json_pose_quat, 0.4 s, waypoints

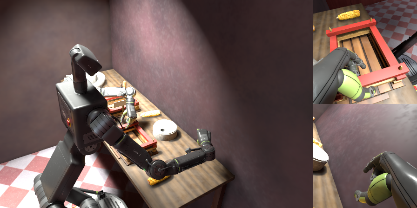R 606 -271 180, 42 54 -73, 34 65 68, 30, tips 15 16 124, 15 78 126, 6 43 74, -10 41 66, -22 39 60. L 330 159 101, -48 6 -87, -4 100 8, 30, tips 15 -16 125, 15 -78 125, 6 -44 74, -10 -40 64, -21 -38 59. Base. Camera -307 -1127 1175, 48 69 -53, 84 -54 5
{"right": {"position": [0.606, -0.271, 0.180], "rotation": [0.143, 0.241, 0.898, 0.340], "gripper": 0.030, "thumb": [0.015, 0.016, 0.124], "index": [0.015, 0.078, 0.126], "middle": [0.006, 0.043, 0.074], "ring": [-0.010, 0.041, 0.066], "little": [-0.022, 0.039, 0.060]}, "left": {"position": [0.330, 0.159, 0.101], "rotation": [0.248, 0.028, -0.968, -0.037], "gripper": 0.030, "thumb": [0.015, -0.016, 0.125], "index": [0.015, -0.078, 0.125], "middle": [0.006, -0.044, 0.074], "ring": [-0.010, -0.040, 0.064], "little": [-0.021, -0.038, 0.059]}, "base": [0.000, 0.000, 0.000]}

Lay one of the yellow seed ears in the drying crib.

{"right": {"index": [0.015, 0.079, 0.126]}, "left": {"position": [0.335, 0.162, 0.121], "rotation": [0.235, 0.147, -0.961, 0.017], "ring": [-0.010, -0.040, 0.066], "little": [-0.020, -0.039, 0.059]}}
